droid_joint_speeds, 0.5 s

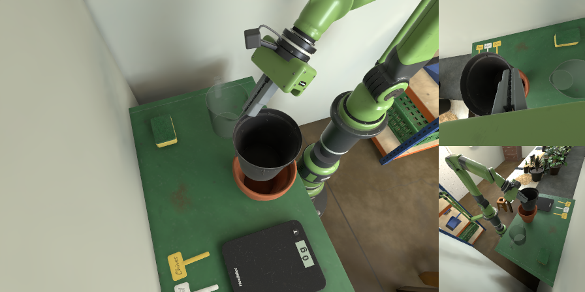R joints -43 -6 111 15 44 143, 254 322 289, 26 61 -74, 82 -55 -16, 3. Camera 161 586 715, 23 -38 -90, -88 -47 -3

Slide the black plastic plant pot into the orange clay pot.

[-0.02, -0.04, 0.11, 0.05, -0.08, 0.00, 1.00]
